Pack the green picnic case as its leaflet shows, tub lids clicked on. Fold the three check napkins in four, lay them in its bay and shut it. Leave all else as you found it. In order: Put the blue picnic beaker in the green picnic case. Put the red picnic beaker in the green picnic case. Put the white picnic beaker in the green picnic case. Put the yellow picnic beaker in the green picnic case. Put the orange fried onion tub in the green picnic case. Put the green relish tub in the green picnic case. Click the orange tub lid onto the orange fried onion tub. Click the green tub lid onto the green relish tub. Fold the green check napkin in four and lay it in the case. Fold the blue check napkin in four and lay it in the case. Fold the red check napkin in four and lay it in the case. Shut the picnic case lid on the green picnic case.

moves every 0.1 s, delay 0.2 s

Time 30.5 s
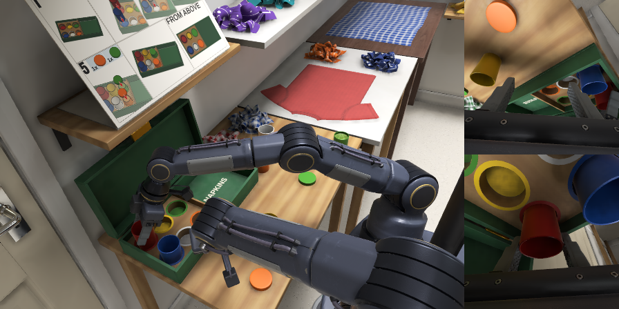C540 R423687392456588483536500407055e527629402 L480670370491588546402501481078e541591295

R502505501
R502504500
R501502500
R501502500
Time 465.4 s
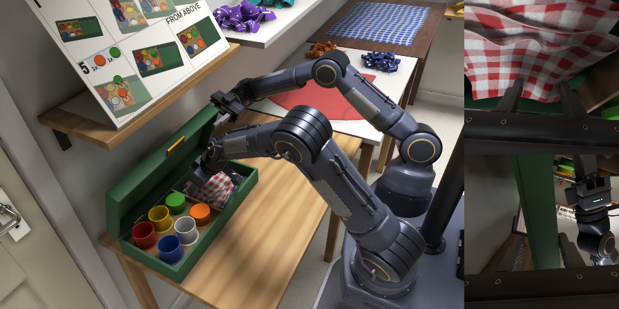C540 R467655473443497418576534445048e563624487 L455697447453584528450500414054e526604381

L507485496
L508485495
L510486494
L512491493
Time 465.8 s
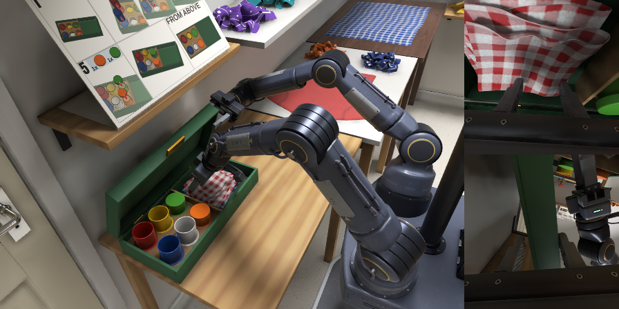C540 R467655473443497418576534445048e563624487 L457692446453584528450500414054e528602379

L514496491
L516500491
L516501491
L515504491
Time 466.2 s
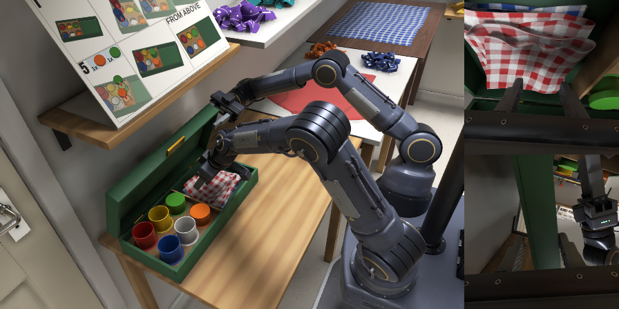C540 R467655473443497418576534445048e563624487 L462690443453584528450500414054e532599376

L513508492
L511511493
L510512494
L512511493
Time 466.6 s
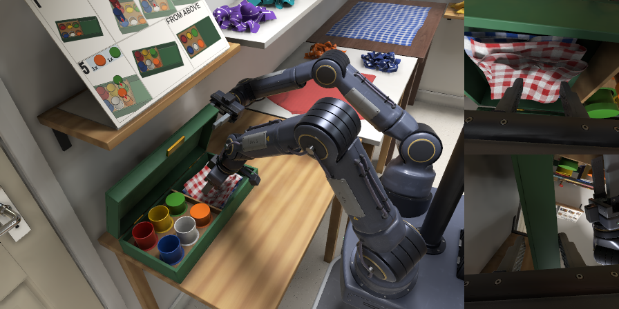C540 R467655473443497418576534445048e563624487 L468692440453584528450500414054e535597374

L514509492
L513505491
L512502493
L510501494
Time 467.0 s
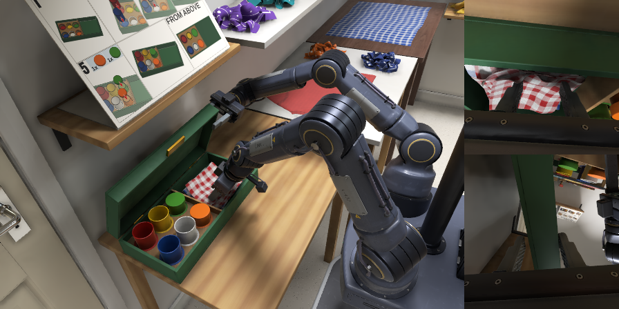C540 R467655473443497418576534445048e563624487 L473697437453584528449500414054e538596375

L508501495
L505500498
hold
hold
